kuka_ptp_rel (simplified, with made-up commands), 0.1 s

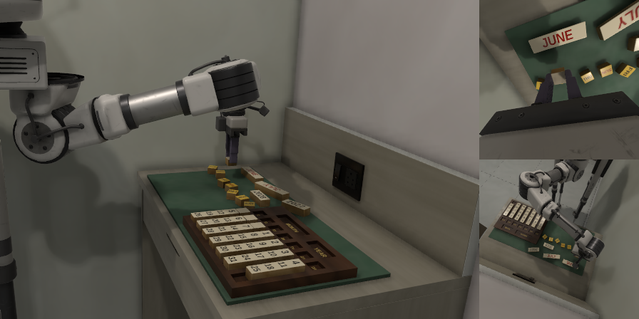R joints 25 107 -92 100 106 -85 77, 703 222 72, 1 0 -100, -5 -100 0, 24. Torso joints 519. Camera 240 -971 437, 36 89 -28, 93 -36 5

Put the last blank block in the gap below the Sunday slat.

PTP_REL {A1 4.36, A2 0.50, A3 1.10, A4 3.61, A5 0.24, A6 0.36, A7 -1.12}
GRIP(15.2)
